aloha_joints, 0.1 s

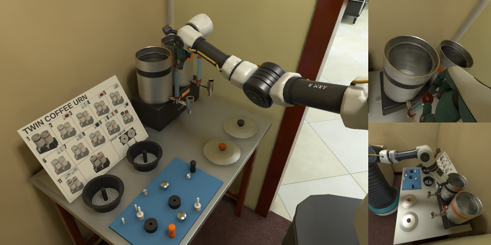R joints 51 45 45 14 -68 40, 522 -709 309, 19 9 -98, 41 -91 0, 11, tips 17 26 107, 18 60 109, 6 44 67, -10 42 60, -21 41 54. Torso joints 450. Base. Camera 310 247 833, 14 -76 -64, -98 -19 1
[0.894, 0.788, 0.793, 0.248, -1.180, 0.694, 0.11, 0.017, 0.026, 0.107, 0.018, 0.060, 0.109, 0.006, 0.044, 0.067, -0.010, 0.042, 0.060, -0.021, 0.041, 0.054, 0.450, 0.000, 0.000, 0.000]

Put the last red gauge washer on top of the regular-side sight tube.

[0.887, 0.789, 0.785, 0.253, -1.167, 0.693, 0.08, 0.016, 0.027, 0.106, 0.018, 0.056, 0.107, 0.006, 0.044, 0.067, -0.010, 0.042, 0.060, -0.021, 0.041, 0.053, 0.450, 0.000, 0.000, 0.000]
